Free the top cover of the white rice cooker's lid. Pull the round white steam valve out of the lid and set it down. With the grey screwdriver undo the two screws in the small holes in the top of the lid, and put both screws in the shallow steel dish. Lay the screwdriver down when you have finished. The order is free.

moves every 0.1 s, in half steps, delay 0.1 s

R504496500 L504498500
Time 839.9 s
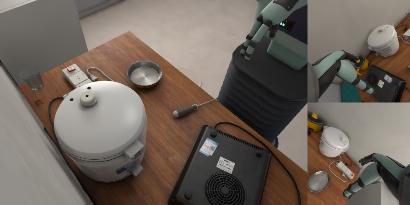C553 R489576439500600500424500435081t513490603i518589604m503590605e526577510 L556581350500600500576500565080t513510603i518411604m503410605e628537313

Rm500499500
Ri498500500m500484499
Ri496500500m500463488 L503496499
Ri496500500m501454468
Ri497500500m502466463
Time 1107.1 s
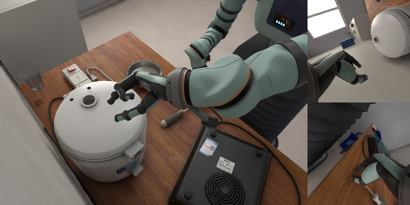C553 R551691395489599492557500418007t513525604i513554606m505536562e574666477 L483588312419547464541500409015t513480604i513441605m505463562e595554328

Rt500505500
Rt500504500i500495500
Rt500504500i501495500
Ri501495500
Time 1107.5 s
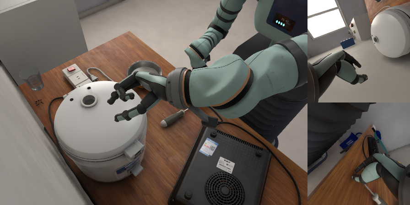C553 R551691395489599492557500418000t513529604i513548606m505536562e574666477 L483588312419547464541500409015t513480604i513441605m505463562e595554328

Rt500504500i501494499
hold
Rt499500500i500499500
Rt500505498i500495498m500500499
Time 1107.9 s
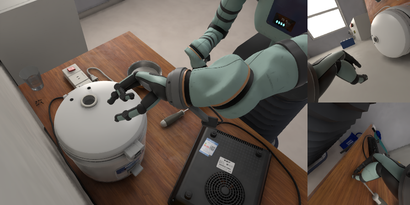C553 R551691395489599492557500418000t513532605i514544606m505536562e574666477 L483588312419547464541500409015t513480604i513441605m505463562e595554328

Rt500508497i501492497m500500497
Rt501508497
Ri501493497m500500497
Rt501505499i501495499m500500497
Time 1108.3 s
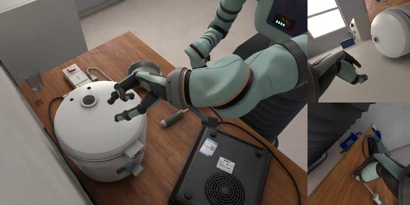C553 R551691395489599492557500418000t513533604i514543605m505536559e574666477 L483588312419547464541500409015t513480604i513441605m505463562e595554328

Rt501503499i501497499
hold
hold
Ri500498499
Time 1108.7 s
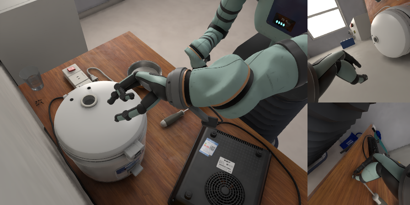C553 R551691395489599492557500418000t513531604i515542605m505536557e574666477 L483588312419547464541500409015t513480604i513441605m505463562e595554328

hold
hold
R505496503
R509496504
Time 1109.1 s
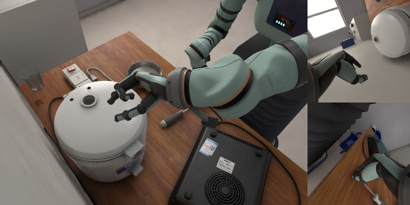C553 R551690395489599492557500418000t513530604i514541605m505536557e574666477 L483588312419547464541500409015t513480604i513441605m505463562e595554328

R513494506
R514490509
R515484510
R517480511
